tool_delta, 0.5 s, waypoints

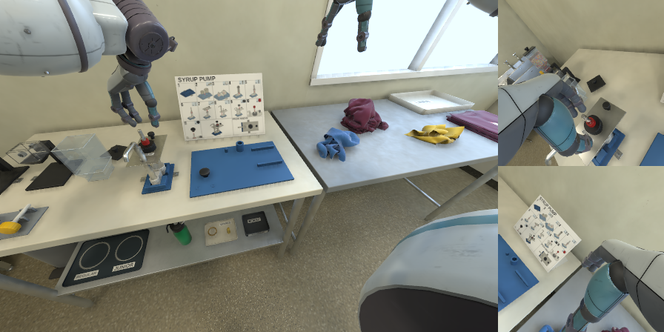R 279 67 631, 0 100 0, -54 0 84, 119, tips 21 -14 152, 30 130 154, 6 130 155. L -326 246 476, 0 100 1, 98 0 -22, 48, tips 21 -24 154, 34 -92 154, 9 -93 155. Base. Camera 479, 0 68 73, 100 0 0

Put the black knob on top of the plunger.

R499501501500500500500t500500500 L514612541500499500501t500500500 B500500500
